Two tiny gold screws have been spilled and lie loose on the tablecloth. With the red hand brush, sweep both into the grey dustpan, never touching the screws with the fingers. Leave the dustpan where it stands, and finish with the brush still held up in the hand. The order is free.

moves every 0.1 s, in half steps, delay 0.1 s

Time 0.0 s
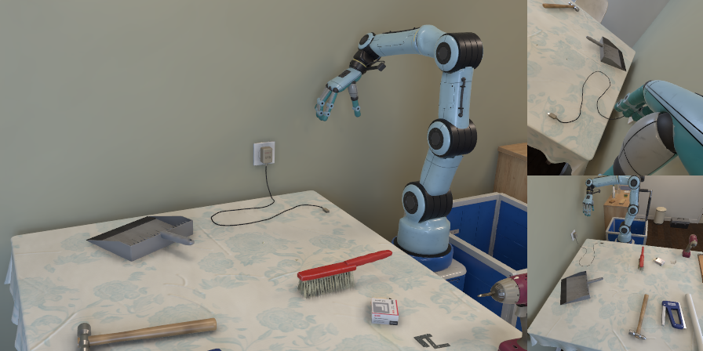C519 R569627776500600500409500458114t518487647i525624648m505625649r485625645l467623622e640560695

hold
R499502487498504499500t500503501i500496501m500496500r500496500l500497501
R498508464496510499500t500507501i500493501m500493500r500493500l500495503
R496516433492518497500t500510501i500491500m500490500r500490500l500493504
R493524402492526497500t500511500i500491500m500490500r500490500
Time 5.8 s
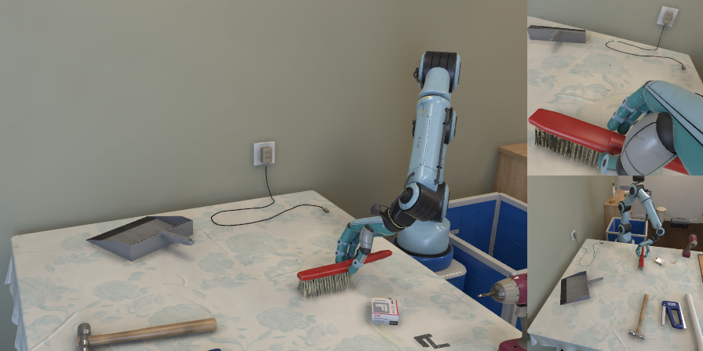C519 R558687611462591482458500591036t518529648i525581649m505583649r485581645l467584630e623572678

Rt500498500i501500500m500495500r500495500l500495500
Ri500501500m500496500r500495500l500495500
Rm500495500r500495500l500495500
Rt500509499i499495499m500499500r500498500l500498500
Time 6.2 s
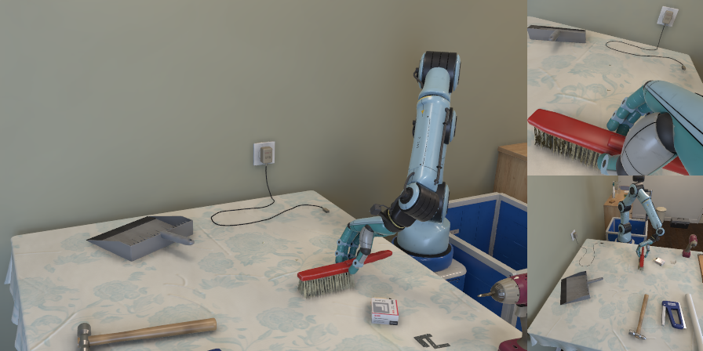C519 R558687611462591483458500591035t518527648i525581649m505579649r485575645l467577630e623572678

Rt501520495i500489497m500497498
Rt502530491i500484495m500494497
Rm500492496
R500496500i499483495m500490497l500499500
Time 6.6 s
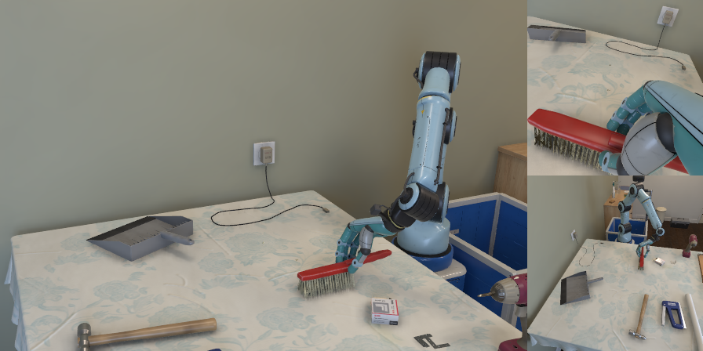C519 R558687611462591483458500591030t518531647i525579649m505580649r485574645l467577630e623572678

R497478505
R491456516500498500500
R474440540499496502500
R456436567499494502500
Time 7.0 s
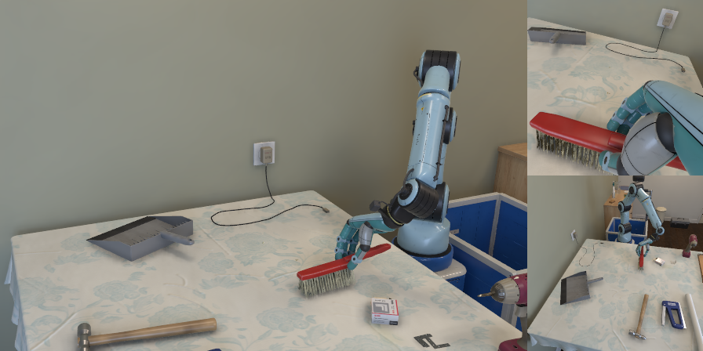C519 R556682613462591482457500590030t518531647i525579649m504580649r485574645l467576630e624570682

R438452591499492502500
R430472607500490500500
R424488615502490501500
R421496618502490501500
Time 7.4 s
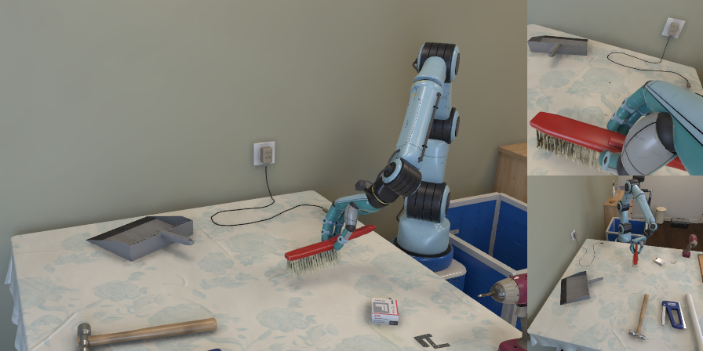C519 R546677628464591480453501588030t518531647i525579649m504580649r485574645l467576630e626567696

R420498620500490503500
R422498621500490503500
R422498621500490503500
R420498620500490503500
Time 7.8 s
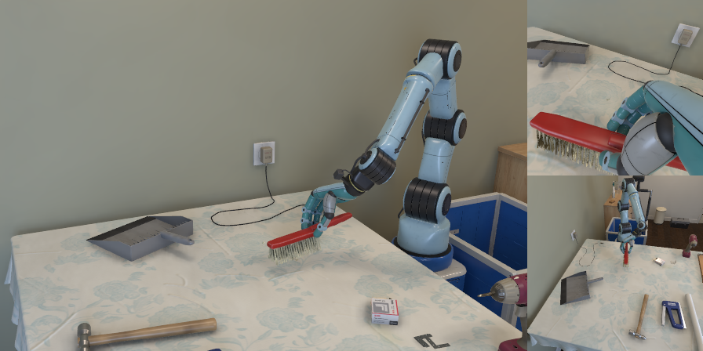C519 R533677647465591477447501585030t518531647i525579649m504580649r485574645l467576630e631567706

R420498620500490503500
R420498620500492503500
R423498620502492501500
R420498620500492503500e507494500
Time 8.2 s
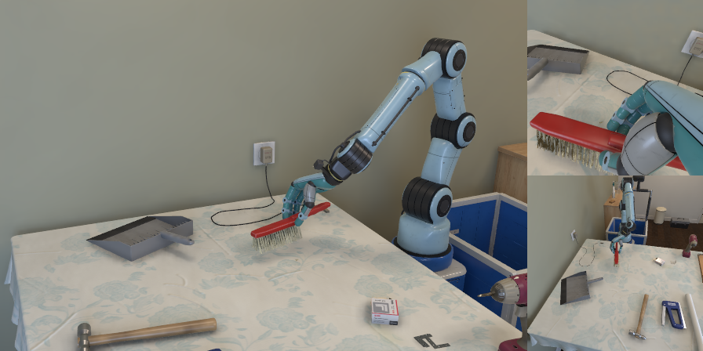C519 R521677666466591475443501582030t518531647i525579649m504580649r485574645l467576630e635567710

R420498620500490503500
R420500620500490503500
R424504615500490503500
R428512609500492503500
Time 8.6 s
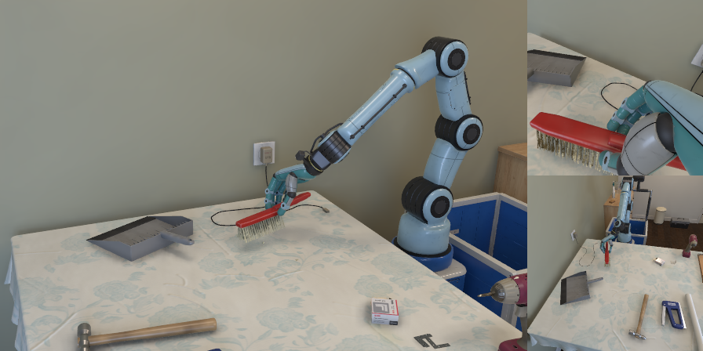C519 R508677684468591473438501578030t518531647i525579649m504580649r485574645l467576630e634566709

R440516592502494501500
R453516570502496501500
R472512544
hold
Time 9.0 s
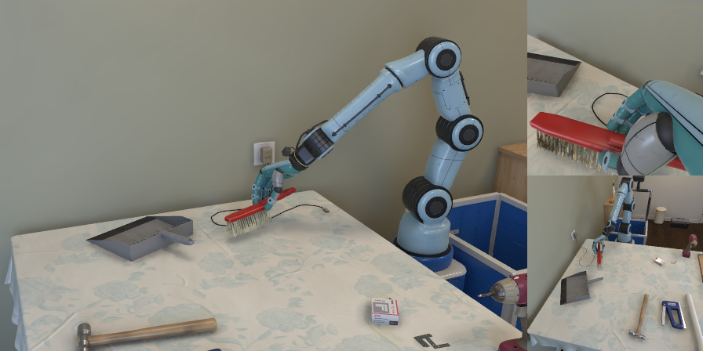C519 R501679696469591472435501576030t518531647i525579649m504580649r485574645l467576630e629566708

hold
hold
R499498502500500503500
R500498500
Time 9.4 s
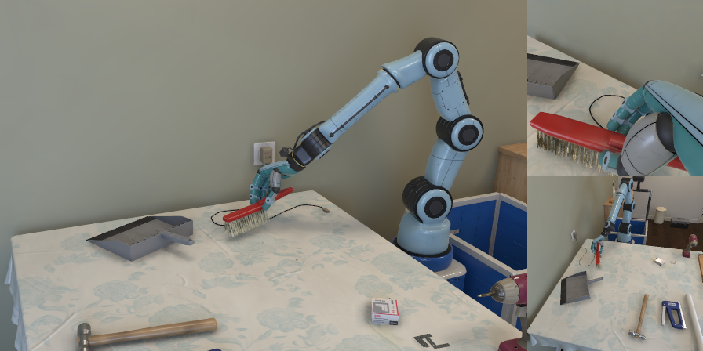C519 R500680698468591473435500576030t518531647i525579649m504580649r485574645l467576630e628567708

hold
hold
hold
Re504506501
R500498500e510516502
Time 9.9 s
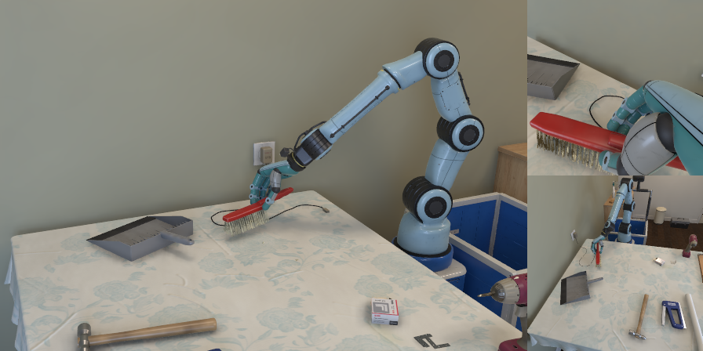C519 R499680698468591473435500576030t518531647i525579649m504580649r485574645l467576630e628567708

Re515526503
Re519532504
Re522536503
Re524538504
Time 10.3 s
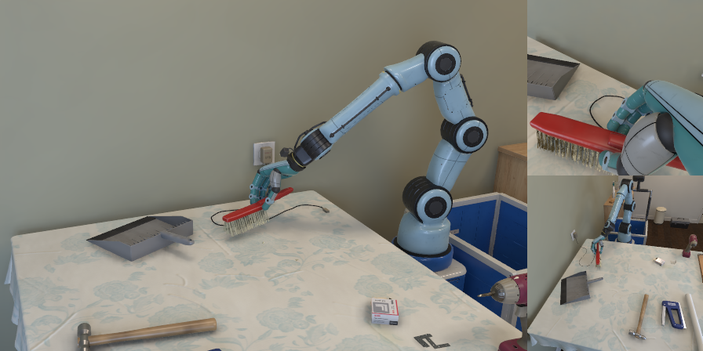C519 R499680698468591473435500576030t518531647i525579649m504580649r485574645l467576630e631571709

R500498500e524540504
Re524542504
Re524542504
Re524544504
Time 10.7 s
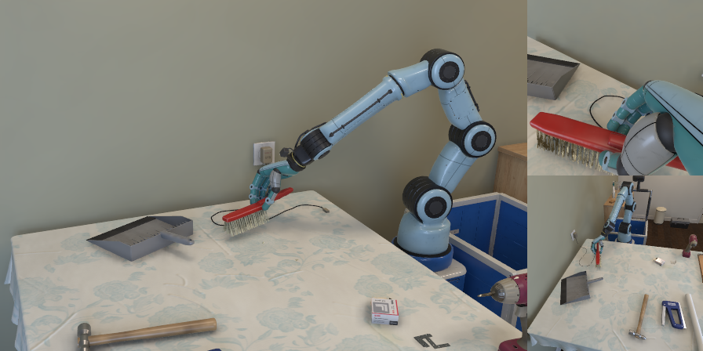C519 R499680698468591473435500576030t518531647i525579649m504580649r485574645l467576630e634577709

Re524546504
Re524548504
R503500500e524550504
R512514489e523546506
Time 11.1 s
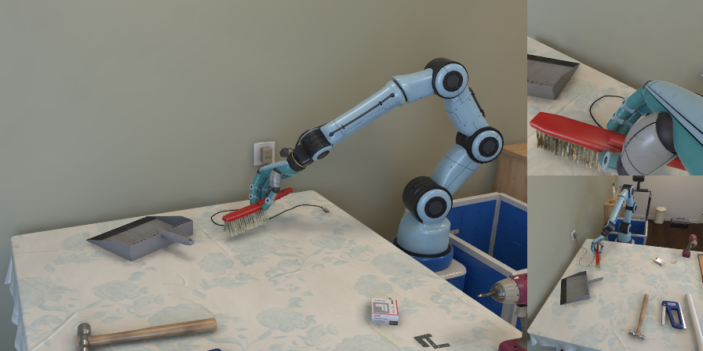C519 R499680698468591473435500576030t518531647i525579649m504580649r485574645l467576630e638585710

R524532476499502502500e523542506
R546542452e528536512
R565540428e536534518
R581526410e542528527
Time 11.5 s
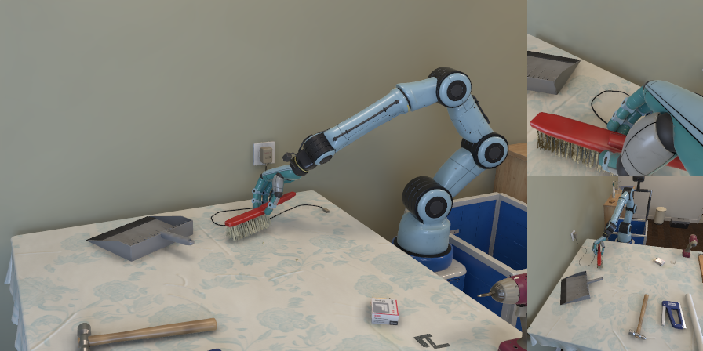C519 R504685693467591473435500576030t518531647i525579649m504580649r485574645l467576630e642591711

R586514402e540522533
R590504397e531516536
R591504395e518512537
R592502394e506508536
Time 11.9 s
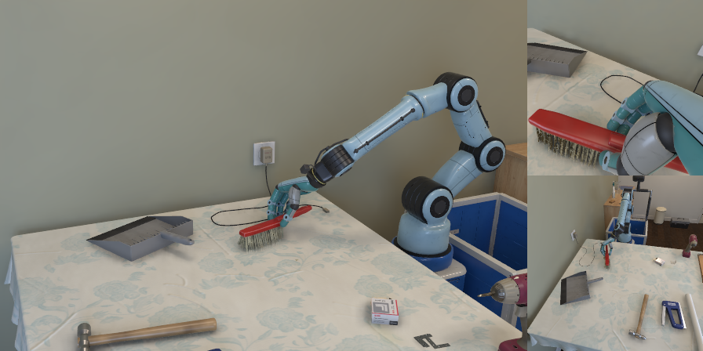C519 R517687678466590473436499577030t518532647i525579649m504580649r485574645l467576630e648594717

R592502394e494506533
R590502392e484504526
R590502392e475502519
R589502394e469500510
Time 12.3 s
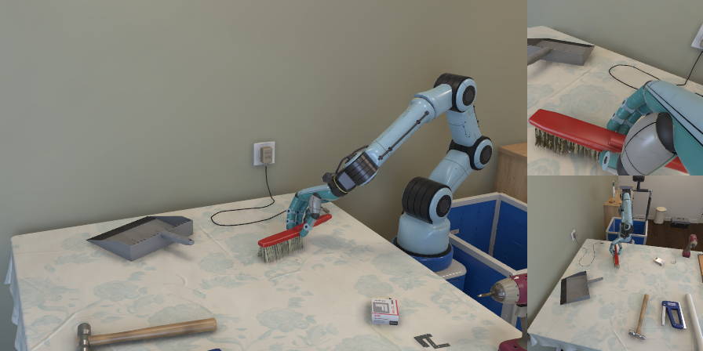C519 R531687661466590473436498577030t518532647i525579649m504580649r485574645l467576630e647595722

R587502397e464498499
R577502412e467496491
R561500431e474496489
R538480456498496496500e490494500
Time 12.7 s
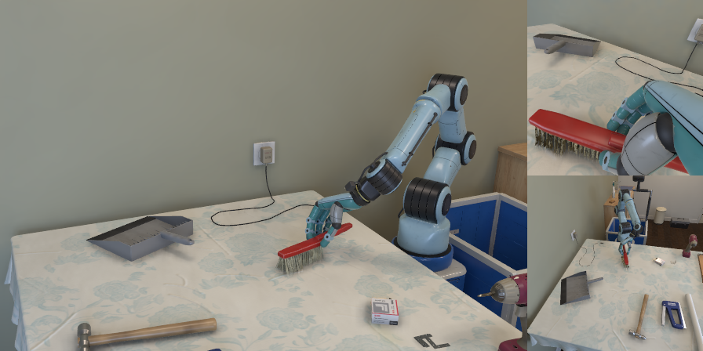C519 R544687645466590473436498577030t518532647i525579649m504580649r485574645l467576630e642595722

R519456479498490496500t503526492i499482494m501490496
R508440499500478497500
R503436510498466499500
R498454516500458500500
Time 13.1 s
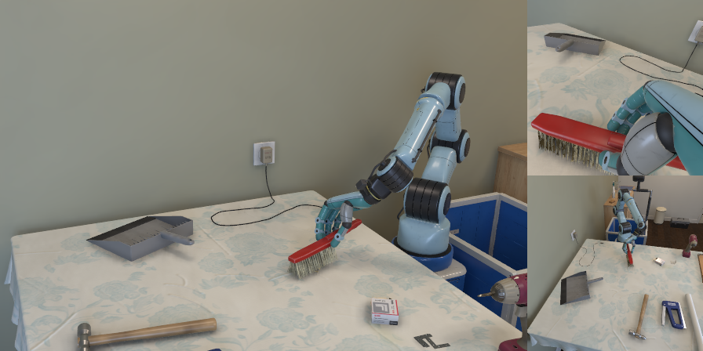C519 R548681642469591471431500573030t518531647i524579649m505579648r485574645l467576630e644594727

R497470518500452500500
R497486518500452500500
R499494519500450500500
R499498519499452502500
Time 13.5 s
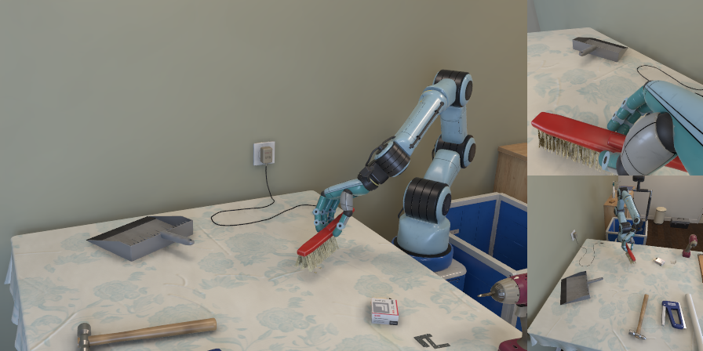C519 R548677644478591464415500553030t518531647i524579649m505579648r485574645l467576630e653594734

R499498519499450502500
R497498518499452502500
R497496518497452500500
R497496515497454500500
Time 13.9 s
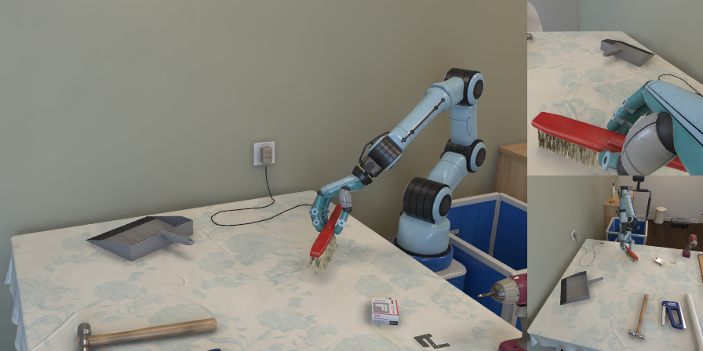C519 R548677646489591460404500528030t518531647i524579649m505579648r485574645l467576630e662591734

R498496513497458500500
R497496515499462502500
R495498514499468502500
R494498513500470503500
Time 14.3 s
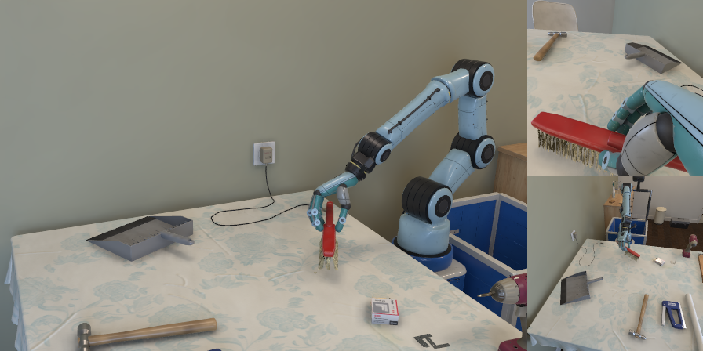C519 R549677648498590457400501507030t518531647i524579649m505579648r485574645l467576630e664584729

R495498511502472501500
R496498512500468500500
R496496512500462500500
R496498512497454500500
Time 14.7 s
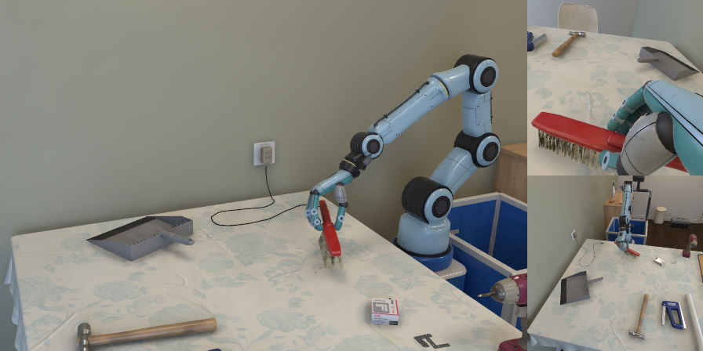C519 R548677650505591459401501489030t518531647i524579649m505579648r485574645l467576630e665584723

R498498510497450500500
R496502512496450502500e484544460
R496508512499450502500e470534462
R496512512499454502500
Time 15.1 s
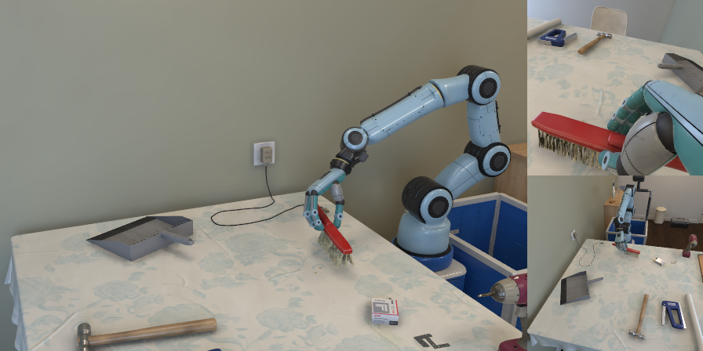C519 R548677652516591461407501463030t518531647i524579649m505579648r485574645l467576630e663591717

R498516510499458502500
R499512509497470500500
Rt501526492m500491497
hold
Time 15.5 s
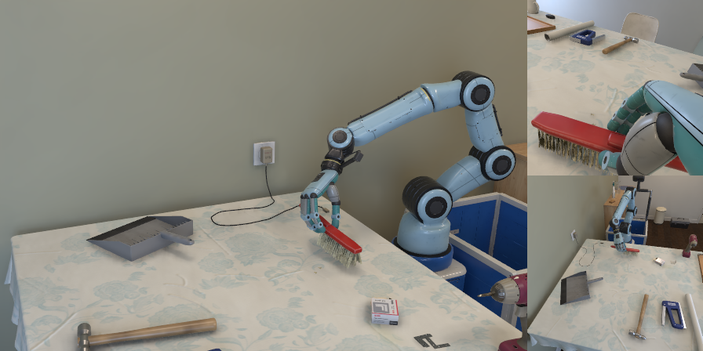C519 R548680654523591465417500444030t518531647i524579649m505579648r485574645l467576630e658593714

hold
hold
R486520488
R470536474
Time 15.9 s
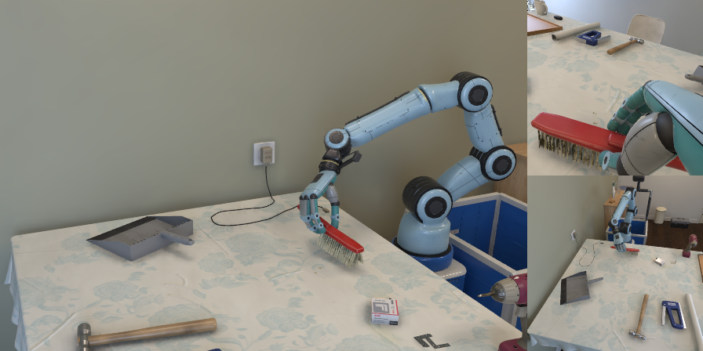C519 R548680654524591465418499443030t518531647i524579649m504579648r485574645l467576630e657593713

R445546454501502498500
R424538441
R409526431
R400514427
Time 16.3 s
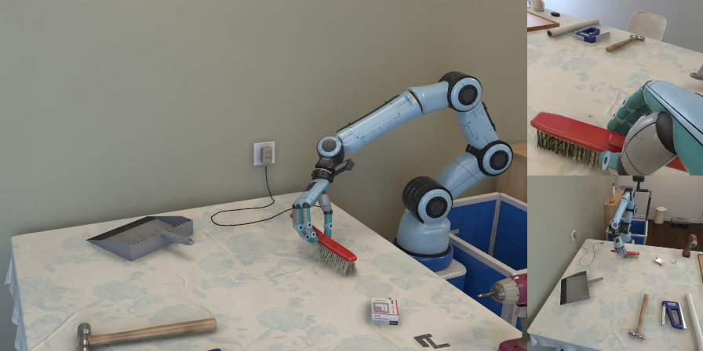C519 R539686647524591466418501443030t517531647i524579649m504579649r485574645l467576630e642592711

R394506425
R392504424
R389504424
R389502424
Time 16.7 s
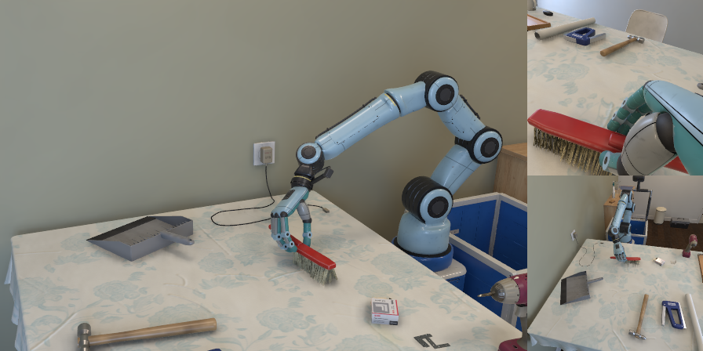C519 R525687637525591466418501443030t517531647i524579649m504580649r485574645l467576630e628592707

R391502426
R391500426
R392502424
R389500424
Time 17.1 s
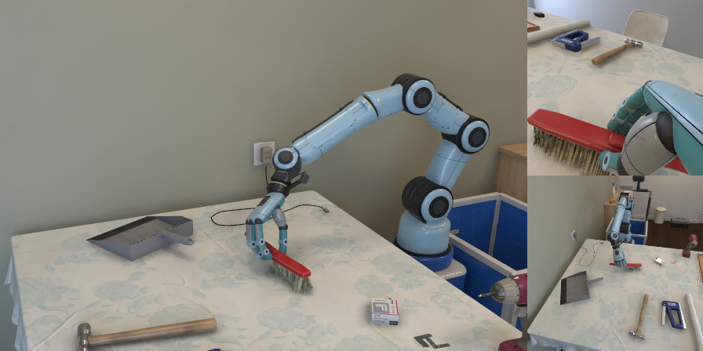C519 R505687624525591466418501443030t517531647i524579649m504580649r485574645l467576630e605593698

R392502424
R392500424
R396500429498506503500
R404502435498512503500
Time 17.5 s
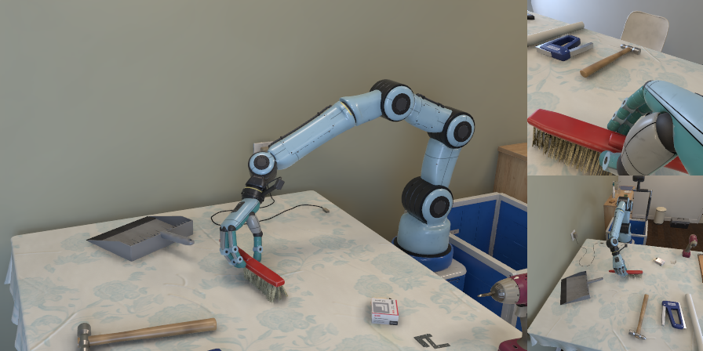C519 R488687612525591466418501443030t517531647i524579649m504580649r485574645l467576630e588597690

R418500447498526503500e452522464
R431500459499538502500
R440500470499548502500
R443500477498550503500
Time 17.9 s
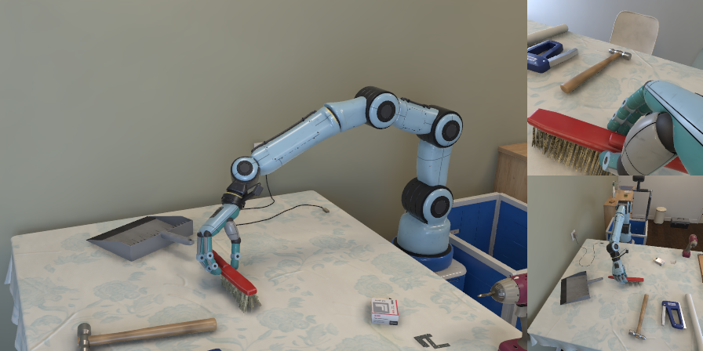C519 R475687604520591463411501455030t517531647i524579649m504580649r485574645l467576630e581599685

R438500481498548503500
R427500483500540503500
R409500480500526503500
R393500478500516503500
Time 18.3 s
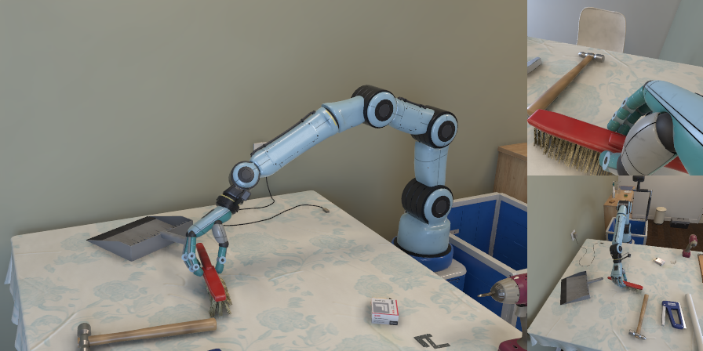C519 R464687601510590459403501478030t517531647i524579649m504580649r485574645l467576630e576598680

R389500480500514503500
R397502483499518502500
R413502488499530502500
R429502494499542502500
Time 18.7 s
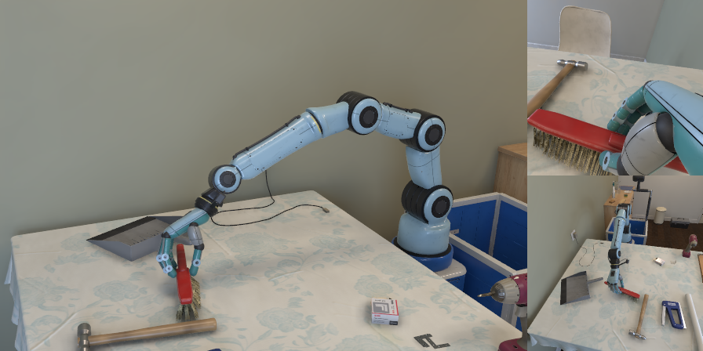C519 R447687598507590458401501486030t517531647i524579649m504580649r485574645l467576630e564603675

R440500499500548503500
R444500502500552503500
R445500508500554503500
R445500512500554503500t503526493i500482495
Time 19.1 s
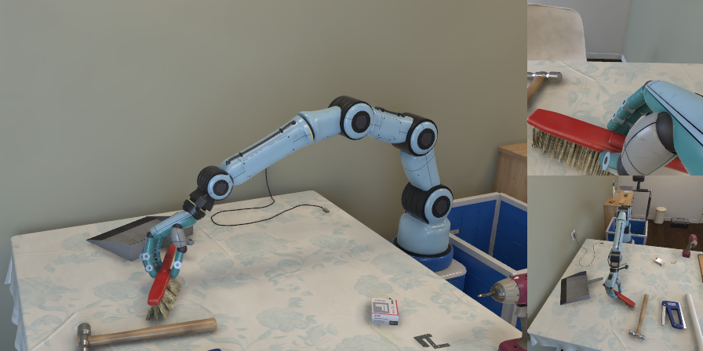C519 R437687598496590457401501511030t517531647i524579649m504580649r485574645l467576630e561605671

R445500515500554503500
R446500521503554502500
R450500526503554502500
R452500530503554502500
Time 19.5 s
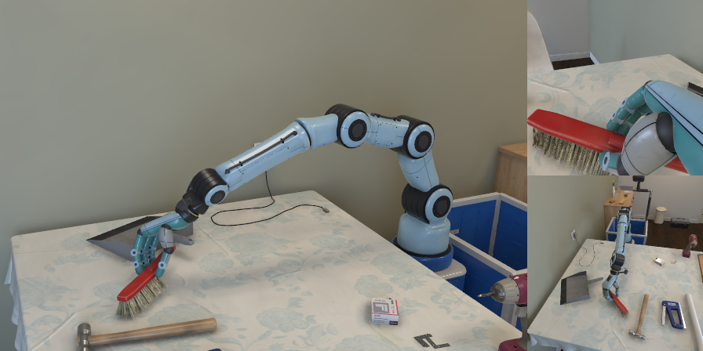C519 R428687600484590460408501539030t518531648i525579649m505579649r485574645l467576630e557611666

R454500531502550501500
R454500534502542501500
R452502540502528501500
R449502545
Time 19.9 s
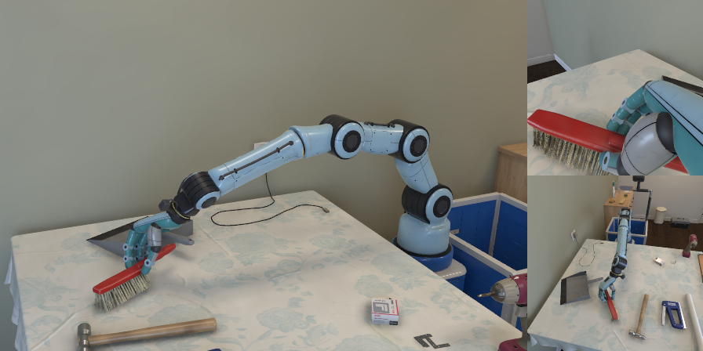C519 R420687605475590466421501561030t518531648i525578649m505579649r485574645l467576630e553618663

R448502546
R452498540
R471482524e484514508
R493462503502502501500
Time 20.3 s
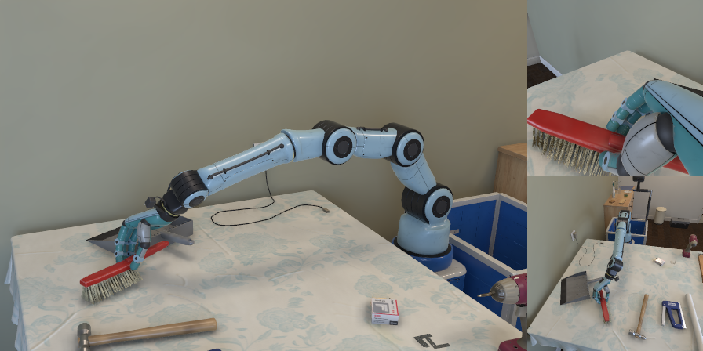C519 R412687612473591467424501564030t518531648i525578649m505579649r485574645l467576630e548621665

R507448476502510501500
R513440450502520501500t504527492
R511446432502530501500
R509458425502534501500
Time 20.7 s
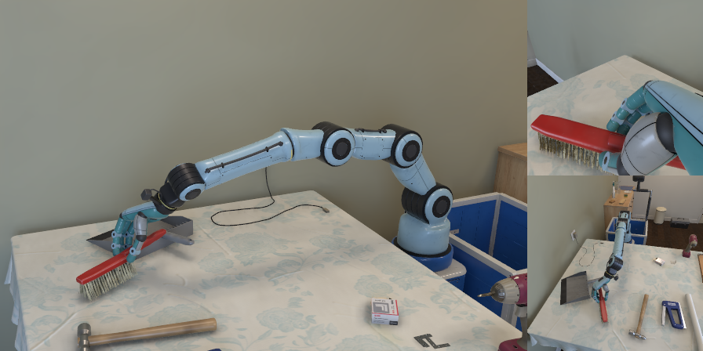C519 R412680609471591470428500569030t518531648i525578649m505579648r485574645l467576630e548623660

R507468431502532504500
R508476444504526505500
R507484463
hold
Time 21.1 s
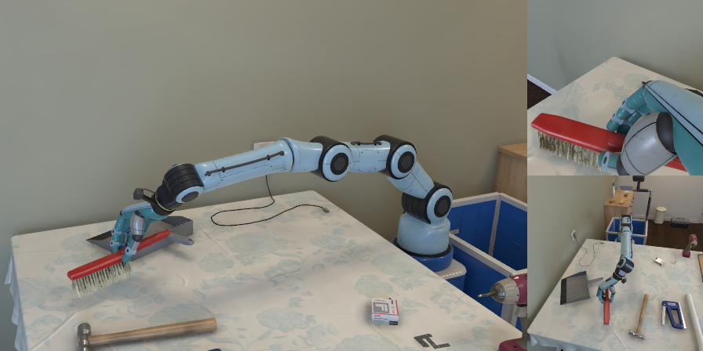C519 R413675599465591476440498580030t518531648i525579649m505579648r485574645l467576630e545631650

hold
hold
hold
hold
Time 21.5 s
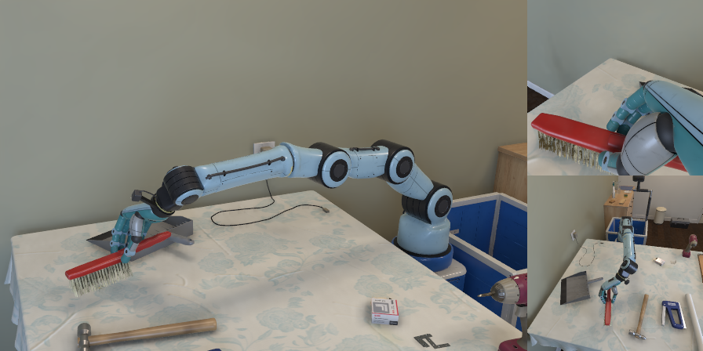C519 R413675597464591478442497581030t518531648i525579649m505579648r485574645l467576630e544632649

hold
R488516499494502505500
R477536498489502509500
R468554500489502509500
R470560501491502506500
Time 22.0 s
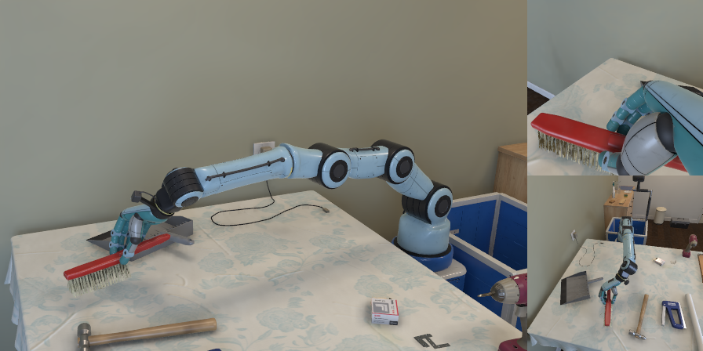C519 R411678597462589475442498582030t518531648i525579649m505579648r485574645l467576630e544634649

R479552502494502501500
R486544502
R486528510m501492498
R483514517500500503500
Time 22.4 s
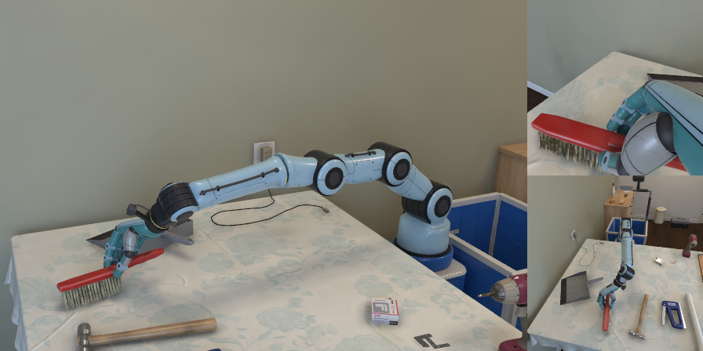C519 R407686597461588473443500582030t518531648i525579649m505579648r485574645l467576630e541639649

R476506524
R472502529503500502500
R468504531503502502500
R466502535505502503500
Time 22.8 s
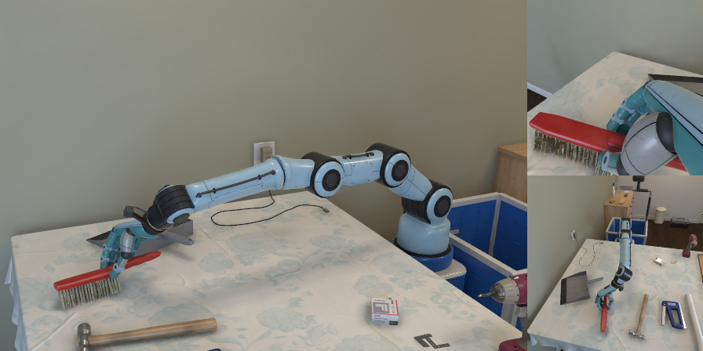C519 R404687601460588474443499582030t518531648i525579649m505579649r485574645l467576630e539640651

R461504541
R457502548505502503500
R449502559507502505500
R444502568507502505500e468514524
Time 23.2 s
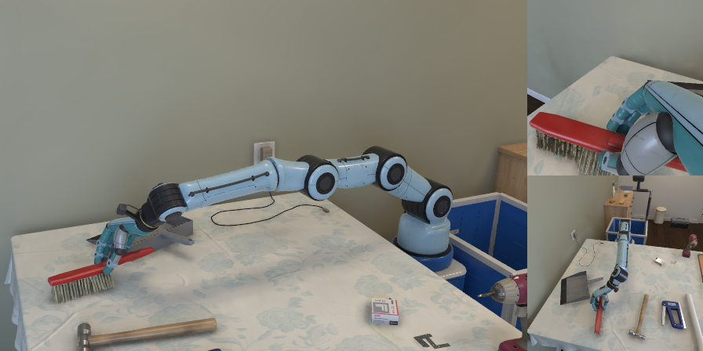C519 R398687608459588476444496583030t519531648i525579649m505579649r485574645l467576630e535644653

R443502575505502506500e469508530
R444502580505500506500
R448502581507500507500
R451500583508502506500
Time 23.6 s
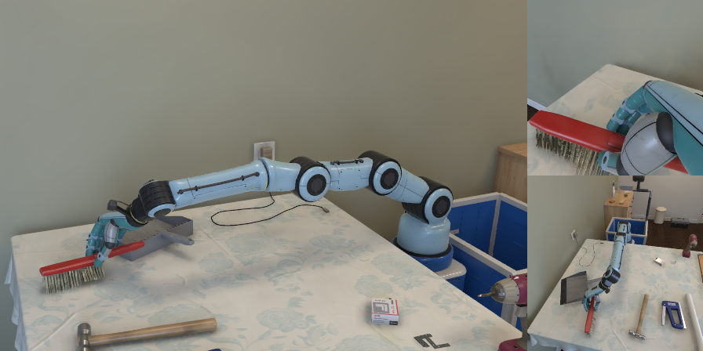C519 R390687618457588479444493583030t519531648i525579649m505579649r485574645l467576630e531645657

R453502584508502506500
R455502585507502505500
R456500587507502505500
R457500585508502506500
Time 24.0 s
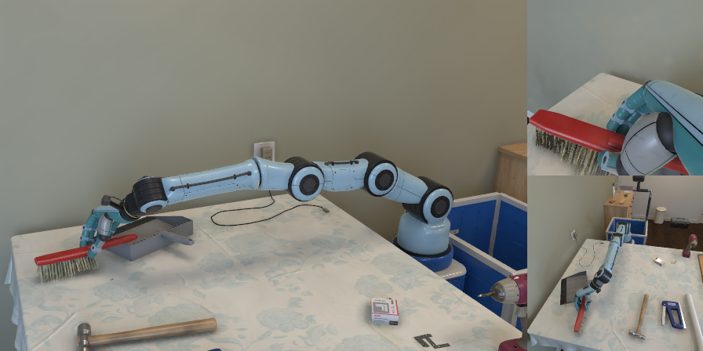C519 R381687633454587483445488583030t519531648i525579649m505579649r485574645l467576630e527647664

R460500584508502506500
R461500583507502507500t501527491i499482494
R462500578505502506500
R465502573507502505500
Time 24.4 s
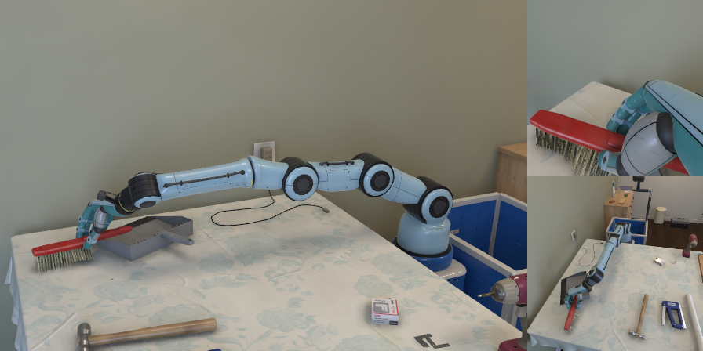C519 R375687646452587486446483583030t519531648i525579649m505579649r485574645l467576630e524649669

R467502567507502505500
R472502561507502505500
R474500555507500505500e485510521
R477502550505500503500e486502520
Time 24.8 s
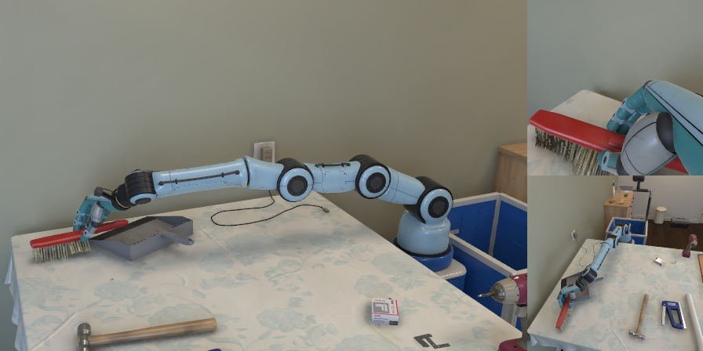C519 R370687657450586489447479582030t519531648i525579649m505579649r485574645l467576630e521652674

R479502544505500503500e487502518
R480500539505502503500e490508515
R482502536505502503500e489514512
R483502535505502503500
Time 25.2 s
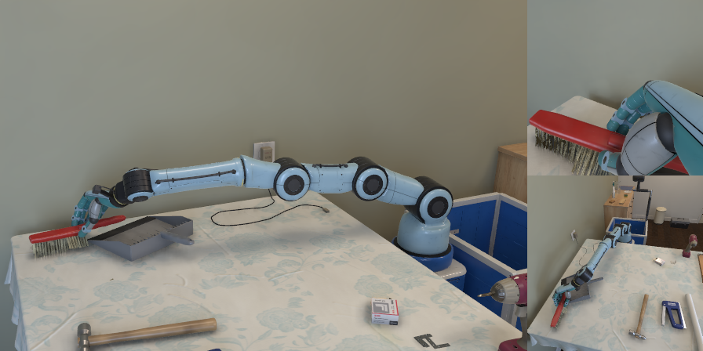C519 R367687663449586491447477582030t519531648i525579649m505579649r485574645l467576630e520652676

R486502530505502503500
R490502525504504505500
R497500522504508505500
R505500521503512502500
